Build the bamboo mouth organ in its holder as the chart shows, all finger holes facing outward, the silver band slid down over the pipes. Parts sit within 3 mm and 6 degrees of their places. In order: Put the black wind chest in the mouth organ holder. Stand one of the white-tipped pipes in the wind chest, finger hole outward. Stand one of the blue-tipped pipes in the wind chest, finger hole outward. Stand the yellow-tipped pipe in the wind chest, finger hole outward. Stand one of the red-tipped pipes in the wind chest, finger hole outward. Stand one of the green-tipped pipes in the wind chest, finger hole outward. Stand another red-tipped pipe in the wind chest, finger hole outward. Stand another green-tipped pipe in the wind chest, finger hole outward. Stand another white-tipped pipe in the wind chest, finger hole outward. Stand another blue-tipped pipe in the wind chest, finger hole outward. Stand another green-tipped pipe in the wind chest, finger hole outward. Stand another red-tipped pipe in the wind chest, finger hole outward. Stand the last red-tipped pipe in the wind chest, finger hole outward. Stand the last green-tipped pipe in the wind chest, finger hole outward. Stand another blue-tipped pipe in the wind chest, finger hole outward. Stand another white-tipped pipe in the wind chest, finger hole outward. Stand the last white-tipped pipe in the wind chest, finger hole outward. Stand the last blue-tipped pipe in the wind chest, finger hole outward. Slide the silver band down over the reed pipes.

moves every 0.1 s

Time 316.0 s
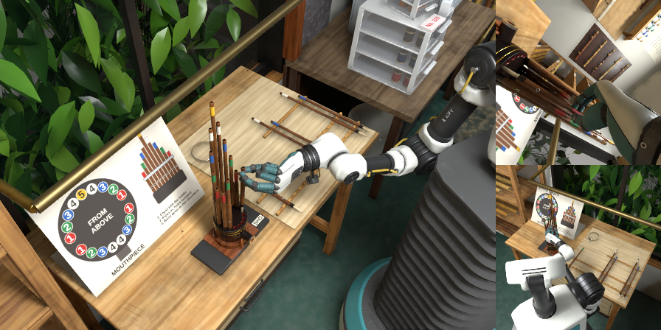C550 R498718430401496515485498401005t514536624i523555625m506556625r490543556l478542551e620743469

hold
R502501500
R502504500
R501506500
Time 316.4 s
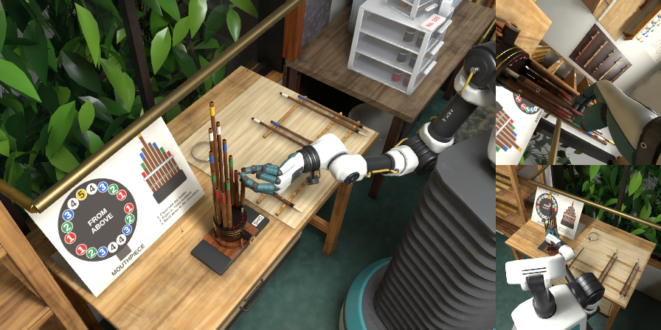C550 R498719430401496515485499401005t514536624i523555625m506556625r490543556l478542551e621743469

R501506499
R500506499500500499500
R499507499501500498500
R499507499
